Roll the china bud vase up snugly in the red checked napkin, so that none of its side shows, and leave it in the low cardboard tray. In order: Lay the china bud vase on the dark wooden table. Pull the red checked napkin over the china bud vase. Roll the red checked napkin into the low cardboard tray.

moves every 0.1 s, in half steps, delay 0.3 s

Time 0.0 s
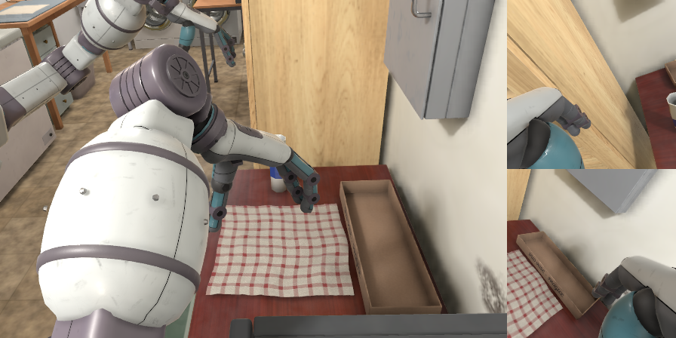C533 R495603379501600500594499534119t521486652i530630654m506630655e452600268 L462599534500600501406500467119t522514652i530370654m506370654e350607568

hold
B495502500
B484508500
B469515500
B457521500
B451523500
B453523500
B462518500
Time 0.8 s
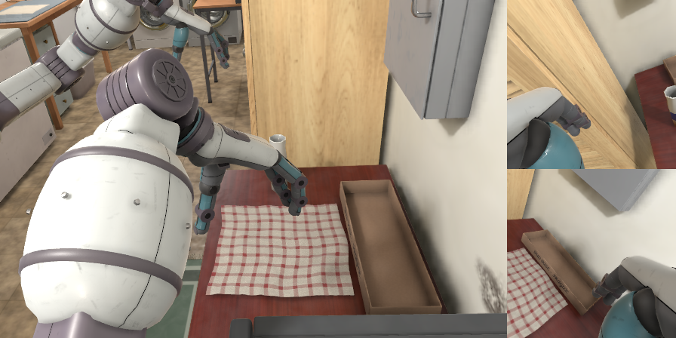C533 R487604380500600500594500534119t521486652i530630654m506630655e446600268 L455600534499600501406500467119t522514652i530370654m506370654e344607568

B477511500
hold
hold
hold
hold
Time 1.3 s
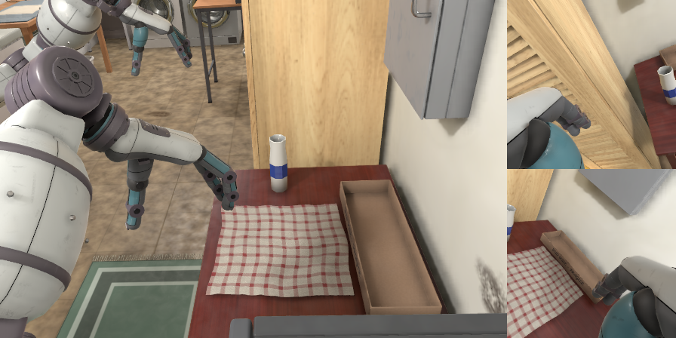C533 R464602382501600500594499534119t521486652i530630654m506630655e423600271 L431598537501600500406501467119t522514652i530370654m506370654e321607571

hold
hold
hold
hold
hold
